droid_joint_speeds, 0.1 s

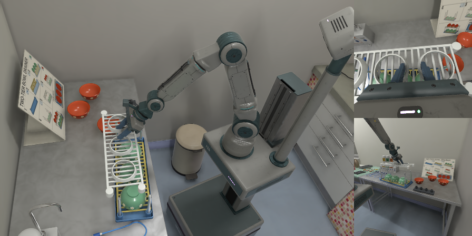R joints 41 18 19 123 4 0 -14, 562 -214 1050, 61 -19 -77, -28 -96 1, 43. Torso joints 565. Base. Camera 845 584 2047, -40 -56 -72, -87 47 11

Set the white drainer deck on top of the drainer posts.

[0.05, -0.21, 0.06, 0.49, 0.01, -0.37, 0.07, 0.70, 0.000, 0.000, 0.000, 0.00]
